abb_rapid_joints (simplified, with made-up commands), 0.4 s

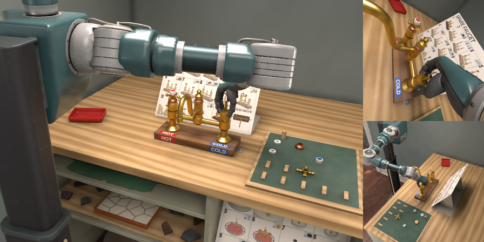R joints 68 86 -84 97 114 -47 -49, 465 -383 1005, -1 0 -100, 69 72 -1, 30, tips 16 23 124, 24 68 125, 6 68 125, -10 42 56, -22 42 51. Torso joints 806. Base. Camera -636 -498 1512, 87 22 -45, 25 -97 2
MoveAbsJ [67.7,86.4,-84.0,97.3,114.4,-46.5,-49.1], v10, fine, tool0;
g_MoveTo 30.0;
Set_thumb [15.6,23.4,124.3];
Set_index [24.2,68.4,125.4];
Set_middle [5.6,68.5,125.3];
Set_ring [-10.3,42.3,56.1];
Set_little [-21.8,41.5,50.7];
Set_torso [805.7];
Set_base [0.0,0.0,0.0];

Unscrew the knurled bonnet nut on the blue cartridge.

MoveAbsJ [76.9,72.9,-90.1,77.4,126.4,-79.6,-97.2], v200, fine, tool0;
g_MoveTo 15.2;
Set_thumb [15.0,40.3,120.3];
Set_index [22.7,59.9,123.4];
Set_middle [5.8,60.8,123.1];
Set_ring [-10.5,42.6,56.0];
Set_little [-21.2,40.7,51.2];
Set_torso [803.3];
Set_base [-0.1,0.0,0.0];
